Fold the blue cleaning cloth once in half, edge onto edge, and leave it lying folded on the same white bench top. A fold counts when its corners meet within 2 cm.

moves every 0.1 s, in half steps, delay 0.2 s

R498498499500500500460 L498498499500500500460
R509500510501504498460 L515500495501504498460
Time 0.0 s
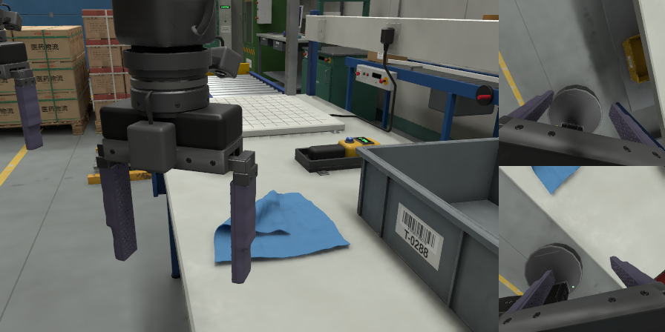C520 R486556337500600500595500469110e436459276 L406548410500600500595500469110e347461352

R523502528503512499460 L539504487504512495460
R540506546503520497500 L567508481507520494500
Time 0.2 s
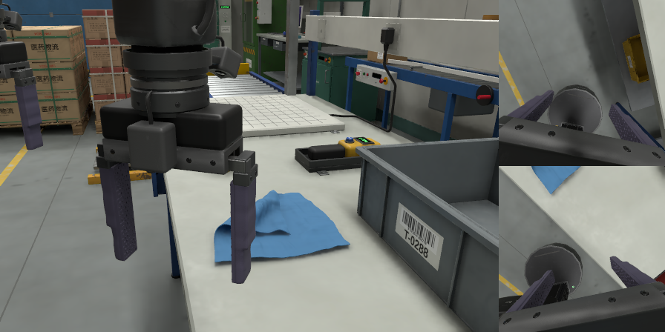C520 R487556338500600500595500468110e436459277 L407548410501600500595500468110e347461352

R554508560504528495460 L591510476507526492460
R560508566505530493460 L600512475508528490460
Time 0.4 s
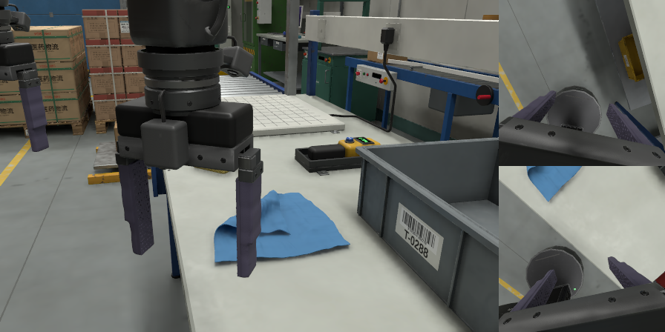C520 R493557345501600501591499459089e441459281 L417549407503600503591498459088e350462352

R561510569505530493460 L601512473511530489460
R560510571507530494461 L601514473511530489462
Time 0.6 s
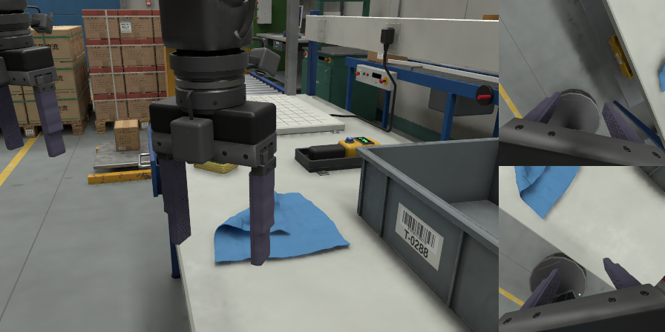C520 R498558351503600502587498451075e448459286 L425550405506600505587497452074e355463352

R559512568507530494500 L601516473509530488500
R559514568507530494500 L598518474509530488500
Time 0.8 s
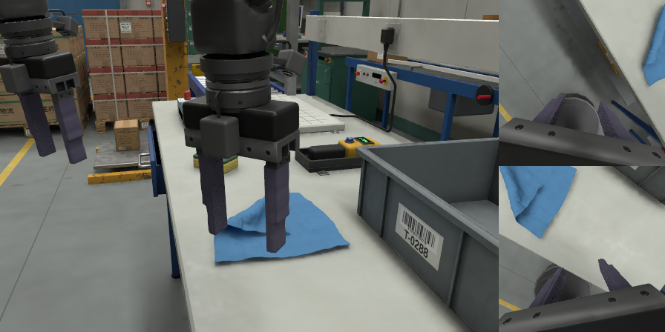C520 R505559359505600503581498441057e456461292 L437552402510599508581496442056e360465352

R559514568505530493500 L598520474509530488500
R559516568505530493500 L598522474509530488500
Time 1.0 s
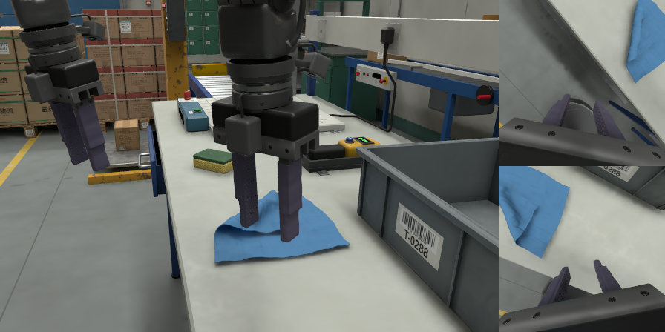C520 R513561368507600504571498430036e462463297 L451555399516598510572495430036e366467353

R559518568507530492500 L598526474509530488500
R557522568507530492500 L596530475509528488500
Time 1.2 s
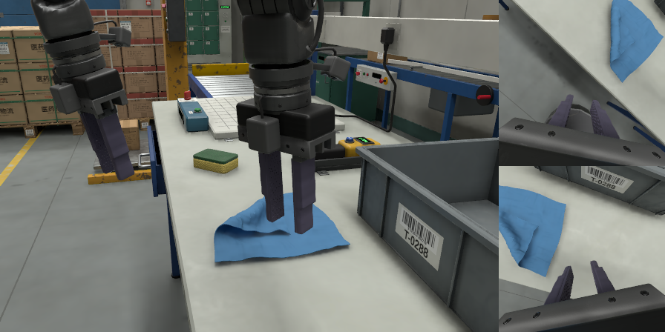C520 R519563374509599504565497424036e469467303 L459557396520597510565495424036e371470353

R556526565505530493500 L594534474509528488500
R555532562505530493500 L590542477511530489500
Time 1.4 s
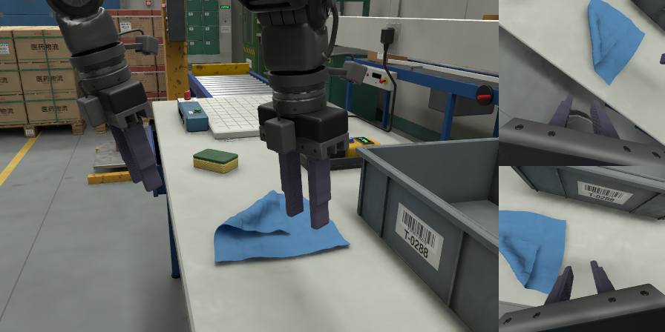C520 R525566381512599505556498417036e474471309 L470560394525596511556495417036e377474354

R551538561507530494500 L586550478511530489500
R544544552505528493500 L572558481508528490500
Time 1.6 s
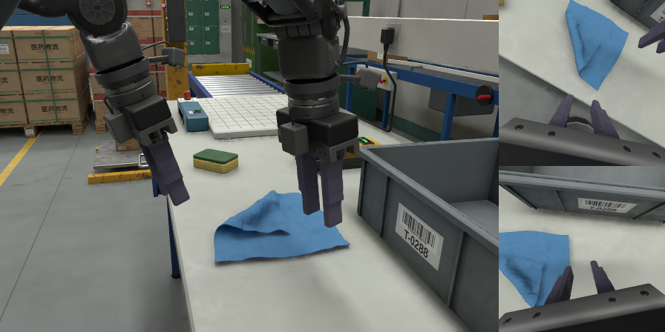C520 R531570388514599505546498411036e478476316 L481565391529595511546496411036e383479354

R534548539505524493500 L555562485508524490500
R523544524505520493500 L536558490506520491500
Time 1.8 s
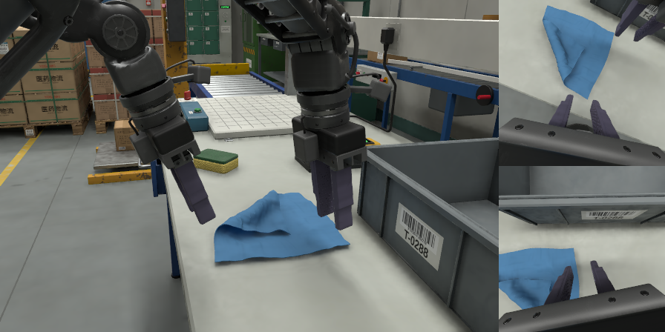C520 R537575394517599505536499407036e481482323 L489572389533594511536498407036e389485355

R510536513504516495500 L517550494505516493500
R502524505 L504532500504510495500
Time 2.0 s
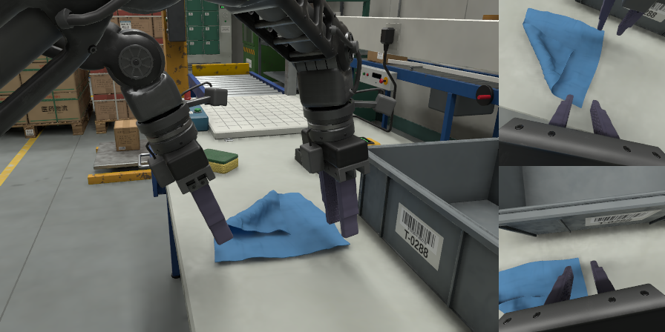C520 R540581398519598505527499404036e483486326 L494580388538592510527499404036e392489356

L498514499
L498500499501502498500
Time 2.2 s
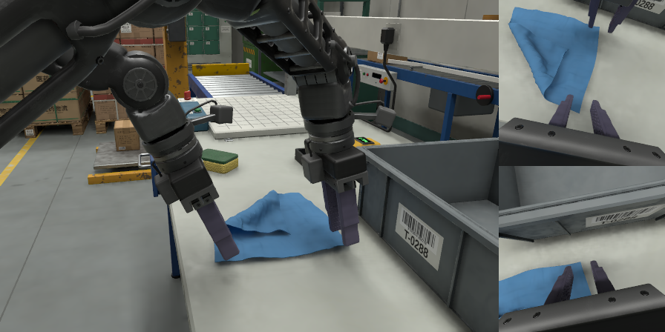C520 R540583398520598505524500403036e483487328 L495583388539592510525500403036e392490357

hold
R499498497500502500500
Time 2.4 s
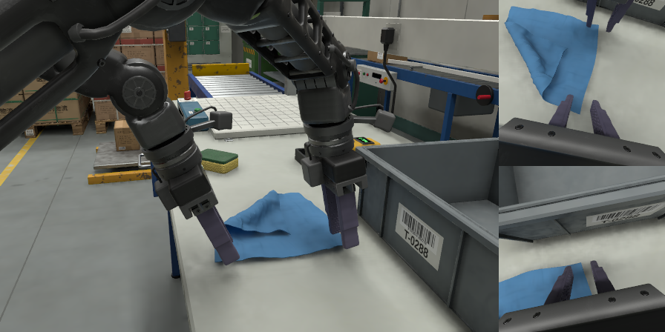C520 R540583398520598505525500403036e483487328 L495583388539591510524500403036e392491357

L496498499
R498498499
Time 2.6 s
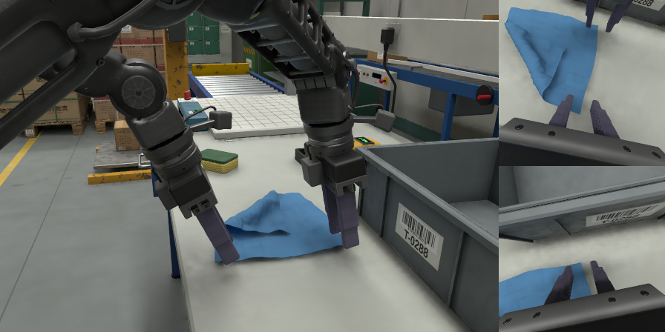C520 R540584398520598505524500403036e483487328 L495583388539591510524500403036e392490357

R499500504 L499500502
R500504506 L500504504500498500500
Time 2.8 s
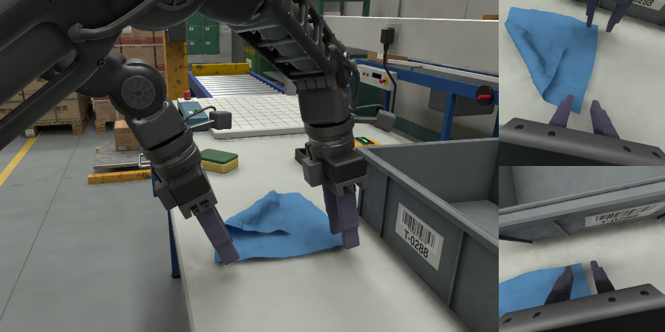C520 R540584398520598505524500403036e483487328 L495583388539591510524500403036e392490357

R502506507 L500506504
R502504505501498498500 L502504505
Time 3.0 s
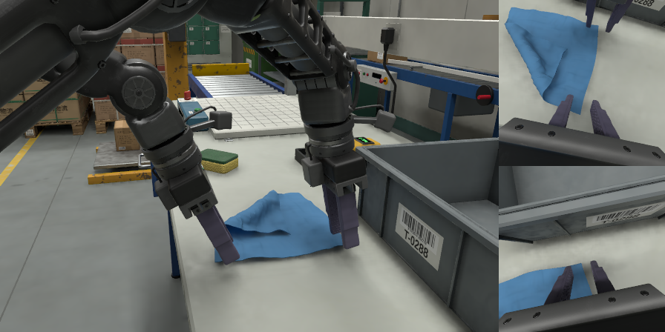C520 R541585399520598505524500403036e483488329 L495584388539591510525500403036e392491358

R502502505 L502504507
R502504507 L500506506
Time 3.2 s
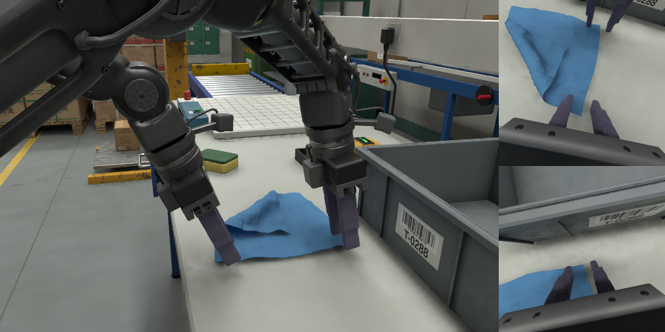C520 R541585400520598505524500403036e484489329 L496584389539591510525500403036e393492358

R503504508 L500506506
R502504505 L500506504500498500500
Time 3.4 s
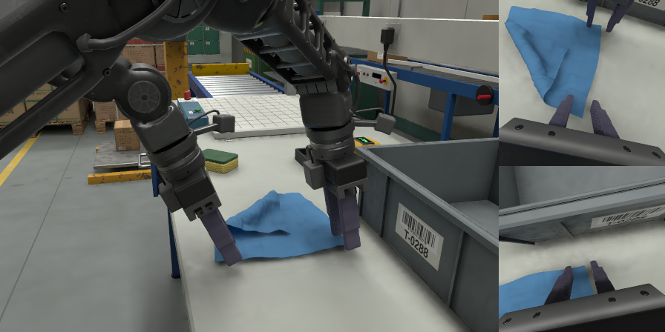C520 R541586401520598505525500403036e484490330 L496585390539591510525500403036e393493358

R499506502 L499506502
R497508501 L498508499
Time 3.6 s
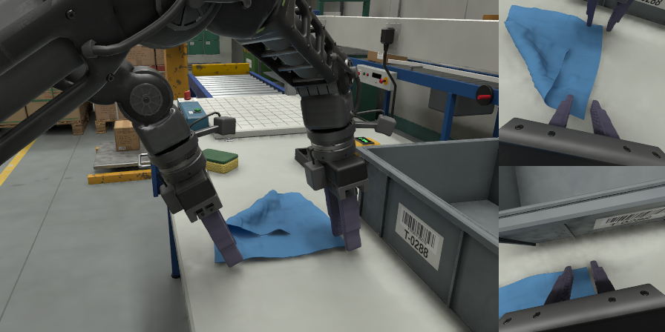C520 R542586401520598505525500403036e484491331 L496586391539591510525500403036e394494359

R498510499 L498510499
R498498499 L498498499
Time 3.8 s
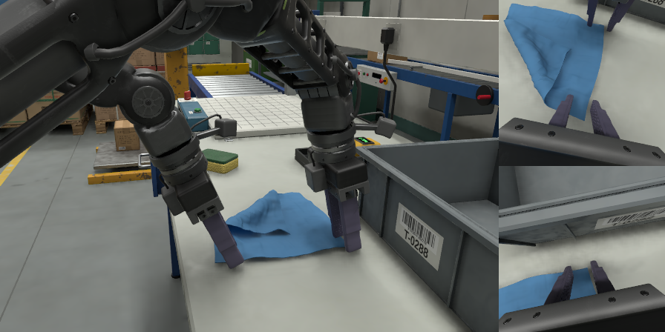C520 R542587402521598505525500403036e484491331 L496586391539591510526500403036e394494359

hold
R498498499 L498498499
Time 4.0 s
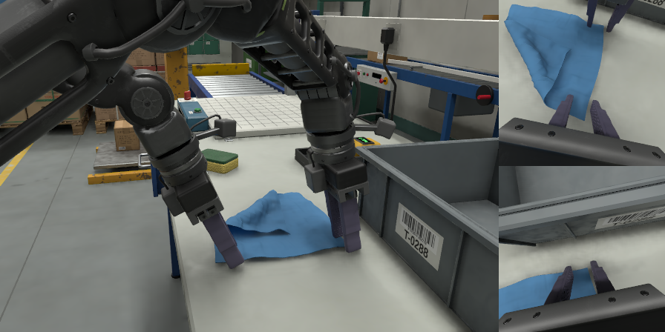C520 R542587401520598505525500403036e484491331 L496586391539591511526500403036e394494359

hold
hold
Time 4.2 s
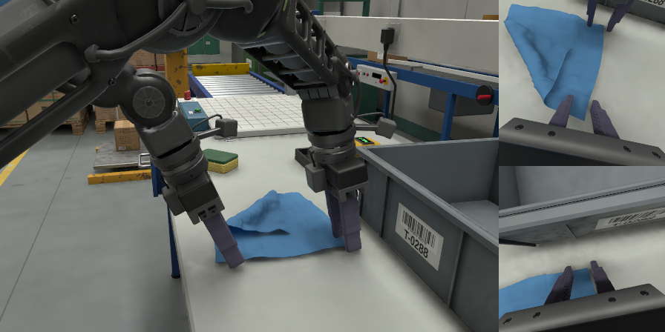C520 R542587402520598505525500403036e484491331 L496586391539591510526500403036e394494359

hold
R498500499500500500464 L496500499500500500464
R498502499 L496502499
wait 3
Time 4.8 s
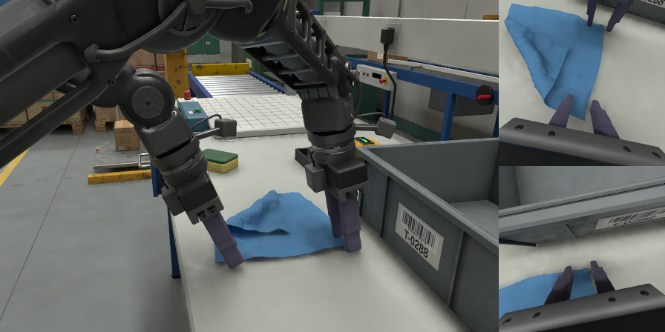C520 R542587402520598505525500403036e484491331 L496586391539591511526500403036e394494359

L499502497
hold
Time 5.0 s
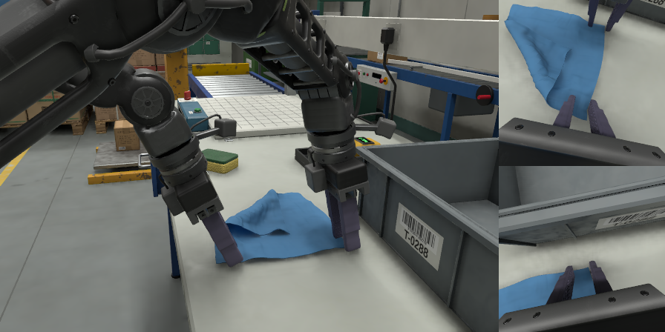C520 R542587402520598506525500403023e484491332 L496586391539591511526500403019e394494359

hold
hold
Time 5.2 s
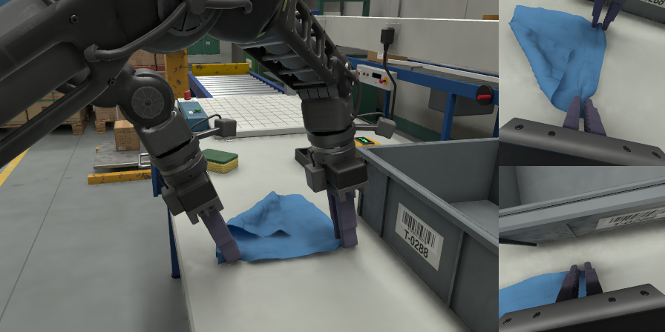C520 R542587402520598506525500403007e484491332 L496586391539591511526500403006e394494359

hold
R499480491 L498480493
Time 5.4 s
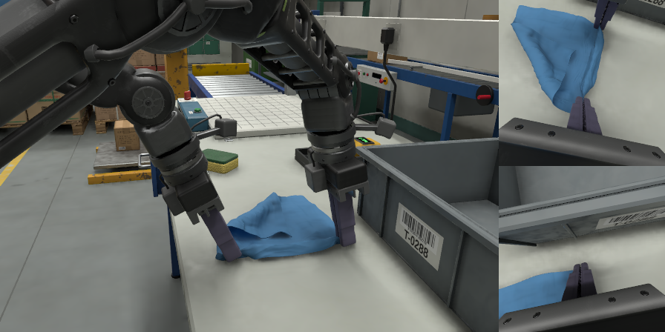C520 R542587402520598505525500403002e484491332 L496586391539591511526500403002e394494359

R501456487 L498456488498502499500
R501428486 L500430485
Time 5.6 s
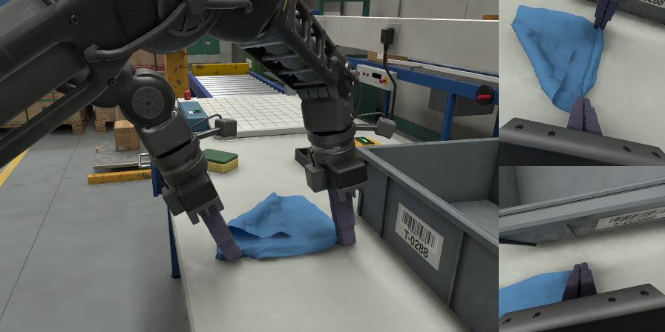C520 R542586401520598505525500403002e484491331 L496585390539592510525500403002e394494358

R500414483 L500416483
R504410480 L503410482
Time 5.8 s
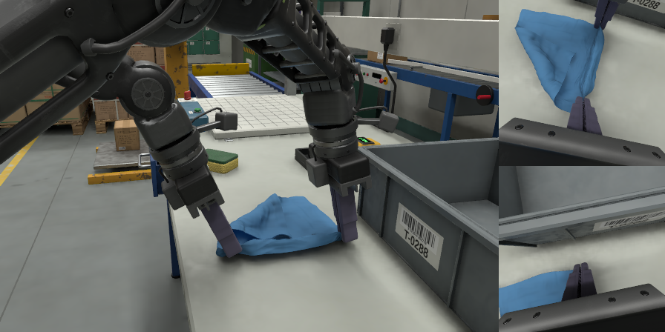C520 R543579400520598505525500403002e483487329 L497578389540591509525499403002e392491358

R504412480 L502412479
R504412480 L503412482
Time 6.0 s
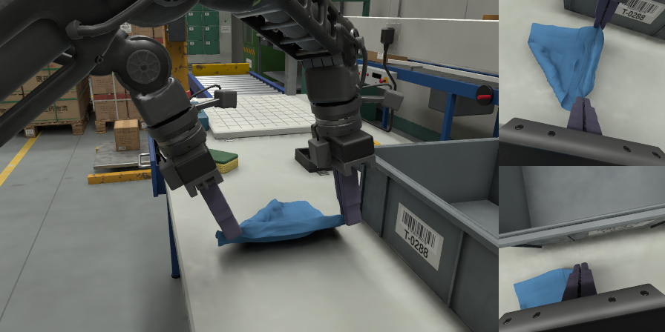C520 R543572398520598505525500403002e481484326 L497571387540591509525499403002e391488356

R501412481 L503412482
R502412479 L502412479
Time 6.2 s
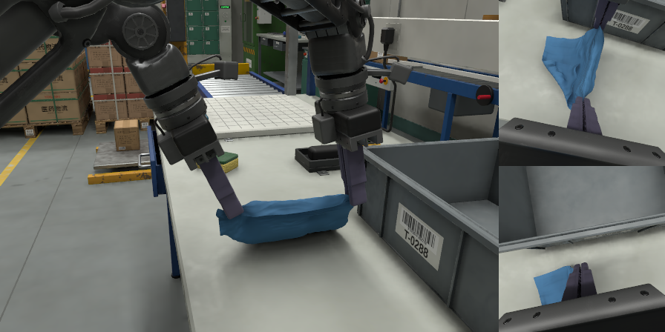C520 R544562396520598505525500403002e480481324 L498561385540591509525499403002e390486354

R502414479 L502414479
R501420481 L502420479
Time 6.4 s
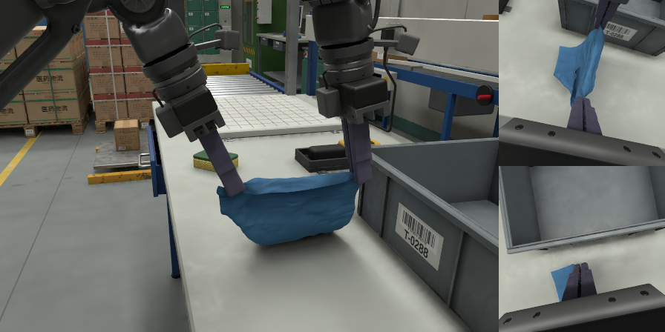C520 R544550394520598505525500403002e479479323 L498549383539591509525499403002e390485353

R502430484 L500430483
R501452487e485494518 L500450489
